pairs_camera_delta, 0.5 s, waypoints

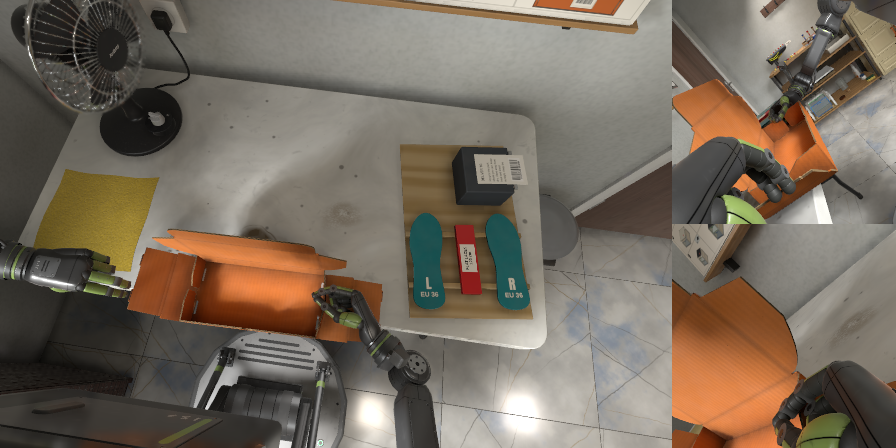R -39 167 744, -99 -9 13, 13 -92 36, 0, tips 17 58 118, 20 65 125, 6 45 64, -10 43 56, -22 42 51. L -443 129 715, 41 37 84, -91 5 42, 41, tips 15 -19 124, 23 -74 125, 6 -75 125, -10 -40 66, -21 -39 60. Base. Camera 809, 1 -35 -94

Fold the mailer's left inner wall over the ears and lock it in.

R: position x=+1 y=+3 z=+8 rotation rx=-1.9 ry=-0.3 rz=+0.1 thumb thumb_x=+0 thumb_y=+3 thumb_z=-1 index index_x=-2 index_y=-6 index_z=-3 middle middle_x=+0 middle_y=-1 middle_z=+0 ring ring_x=+0 ring_y=+0 ring_z=+0 little little_x=+1 little_y=-1 little_z=+0 | L: position x=+16 y=+10 z=+22 rotation rx=+0.3 ry=-4.4 rz=+1.9 grip=+1 thumb thumb_x=+0 thumb_y=+1 thumb_z=+0 index index_x=+0 index_y=+0 index_z=+0 middle middle_x=+0 middle_y=+0 middle_z=+0 ring ring_x=+0 ring_y=+0 ring_z=+0 little little_x=+0 little_y=+0 little_z=-1 | base forward=+0 left=+0 turn_left=+0.0
